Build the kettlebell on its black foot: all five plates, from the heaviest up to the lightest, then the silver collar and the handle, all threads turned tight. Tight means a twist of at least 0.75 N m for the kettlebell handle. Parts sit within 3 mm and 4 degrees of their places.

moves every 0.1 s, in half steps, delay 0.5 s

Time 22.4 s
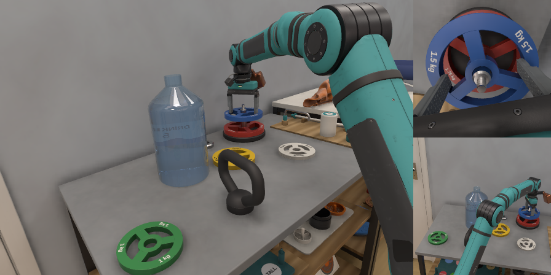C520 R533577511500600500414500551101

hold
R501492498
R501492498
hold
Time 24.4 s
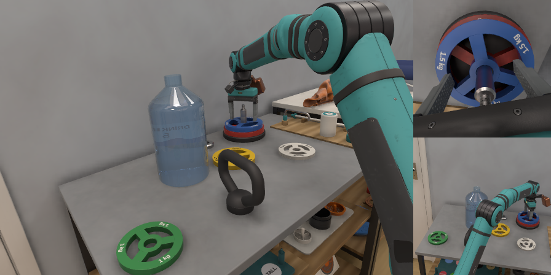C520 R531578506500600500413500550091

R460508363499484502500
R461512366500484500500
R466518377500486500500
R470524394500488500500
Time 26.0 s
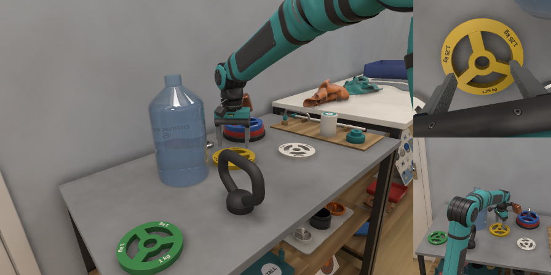C520 R515585452499600500404499528081

R501534498
R501520498
hold
hold
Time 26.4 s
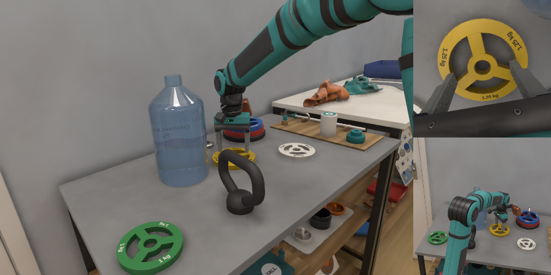C520 R515591452501600499404501528081

hold
hold
R500498500500498500521
R501500498
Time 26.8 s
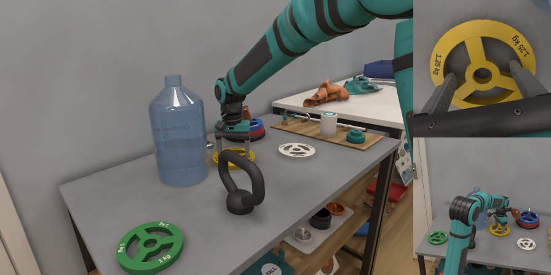C520 R515596451501600499404501528081

R501498498
R501494498
R501476498
R501452498500500500500
R501416503500504500500
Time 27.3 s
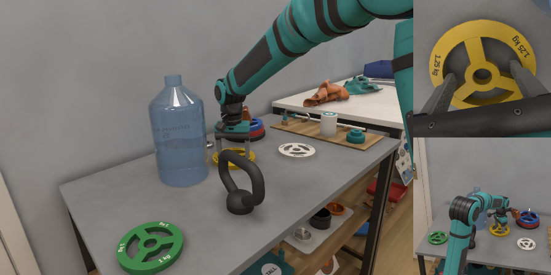C520 R515596452501600499404501527088

R505384507502508501500
R508364523502510501500
R514356540502512501500
R521360565502514501500
R529370587502514501500
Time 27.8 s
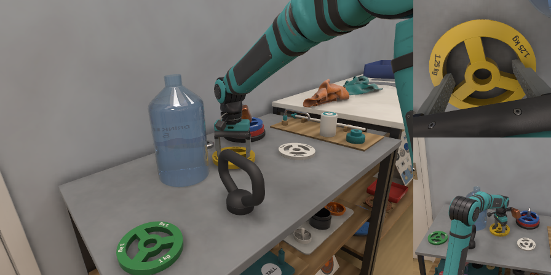C520 R515590452501600499404501528088

R535392609500514500500
R538412624500514500500
R542432634500514500500
R544448639502514501500
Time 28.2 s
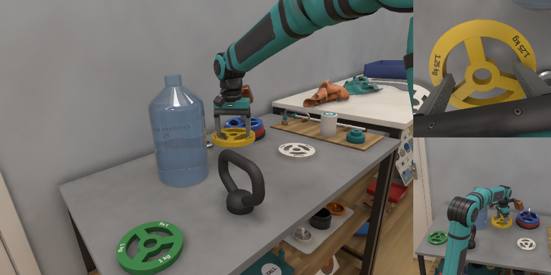C520 R517570458500600500406500534088

R546464643502516501500
R546476643502514501500
R544488635502514501500
R538498620503512499500
